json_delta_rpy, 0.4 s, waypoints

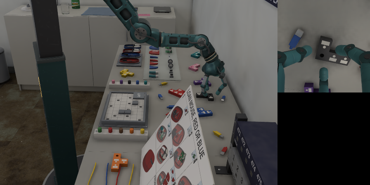R 564 -213 36, 0 0 -100, -77 64 0, 51, tips 0 -34 153, 29 17 153, -29 17 153. Base. Camera -187 -1251 687, 31 82 -47, 94 -35 0

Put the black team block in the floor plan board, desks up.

{"arm": {"position": {"x": 1.0, "y": 2.1, "z": -15.8}, "rotation": {"roll": -0.1, "pitch": -0.1, "yaw": 0.0}, "grip": 0.18, "thumb": {"thumb_x": 0.0, "thumb_y": 13.4, "thumb_z": -2.0}, "index": {"index_x": -14.4, "index_y": -8.7, "index_z": -2.9}, "middle": {"middle_x": 14.4, "middle_y": -8.7, "middle_z": -2.9}}}
